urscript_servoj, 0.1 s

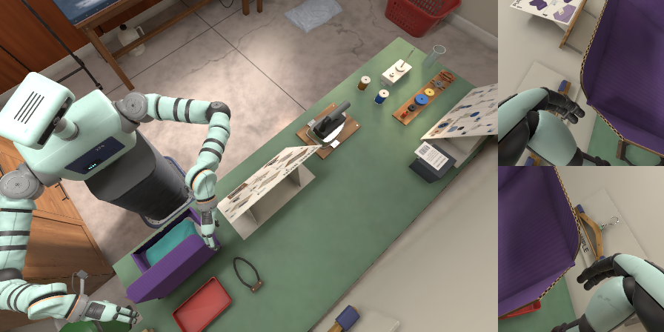R joints 76 58 -34 96 86 -77 28, 651 -172 251, 35 1 -94, 73 62 28, 60, tips 13 3 104, 18 75 105, 3 76 105. L joints 84 65 -49 97 88 -66 30, 646 169 254, 36 -1 -93, -73 62 -28, 60, tips 13 -3 105, 17 -75 105, 3 -76 105. Torso joints 180. Base. Camera 804 227 1078, -31 20 -93, 64 77 -5
servoj([1.3268, 1.0043, -0.5914, 1.6676, 1.5010, -1.3359, 0.4921]) # right
rq_move(65) # right
set_thumb([0.013, 0.003, 0.104]) # right
set_index([0.018, 0.075, 0.105]) # right
set_middle([0.003, 0.076, 0.105]) # right
servoj([1.4705, 1.1336, -0.8465, 1.6956, 1.5352, -1.1510, 0.5158]) # left
rq_move(64) # left
set_thumb([0.013, -0.003, 0.105]) # left
set_index([0.017, -0.075, 0.105]) # left
set_middle([0.003, -0.076, 0.105]) # left
set_torso([0.180])
set_base([0.000, 0.000, 0.0000])

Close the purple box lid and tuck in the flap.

servoj([1.3260, 0.9850, -0.6067, 1.6822, 1.4737, -1.3418, 0.5724]) # right
rq_move(64) # right
set_index([0.018, 0.076, 0.105]) # right
servoj([1.4579, 1.1175, -0.8534, 1.7002, 1.5069, -1.1433, 0.5970]) # left
rq_move(65) # left
set_thumb([0.013, -0.004, 0.104]) # left
set_middle([0.003, -0.077, 0.105]) # left
